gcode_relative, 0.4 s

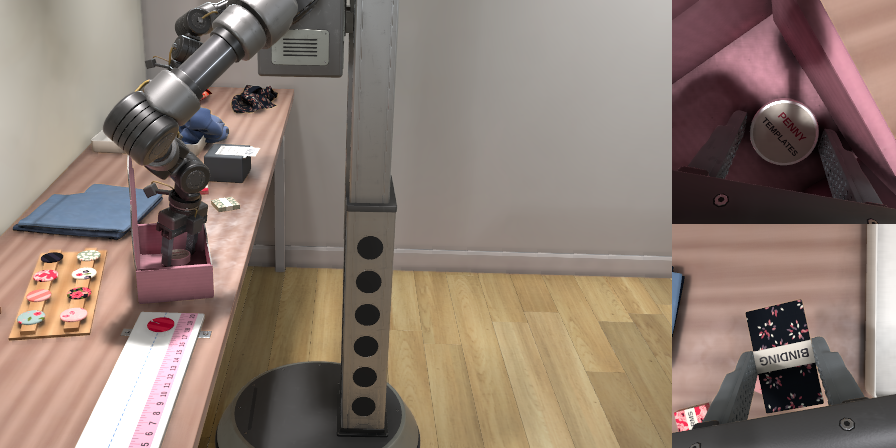R 463 -401 152, 40 7 -91, 16 -99 0, 49. L 314 203 20, 17 -11 -98, -55 -84 -1, 65. Base. Camera -23 1818 809, -1 -92 -40, -100 0 2

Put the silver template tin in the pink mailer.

T1 G91 G1 X0.0 Y0.0 Z0.0 A0.0 B0.0 C0.0 S47.6
T2 G91 G1 X-0.7 Y-0.5 Z8.7 A0.0 B0.0 C0.1 S70.2
